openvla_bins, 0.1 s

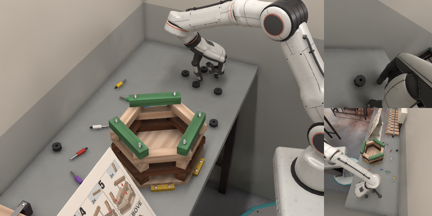R 182 -128 1599, 0 76 65, 97 -15 19, 26, tips 21 36 176, 21 104 175, 9 62 106, -14 57 94, -30 56 85. Base. Camera 969, 0 -76 -65

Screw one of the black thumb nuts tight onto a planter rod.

128 126 126 128 128 128 62 128 130 128 128 127 128 128 128 128 128 128 128 128 128 128 128 128 128
